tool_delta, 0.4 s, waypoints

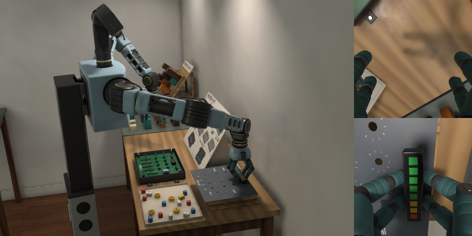R 225 818 1535, 1 100 0, 98 -1 18, 15, tips 18 -15 130, 19 16 131, -19 16 131, -19 -15 131. L -156 746 2039, 0 100 0, -86 0 50, 99, tips 19 58 131, 19 -58 131, -19 -58 131, -19 57 131. Base. Camera 902, -2 34 94, 100 4 0

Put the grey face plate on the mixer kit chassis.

R519397481503500500485t500530482i500455466m500456466r500542467 L500500500500500500499t500500500i500500500m500500500r500501500 B500500500
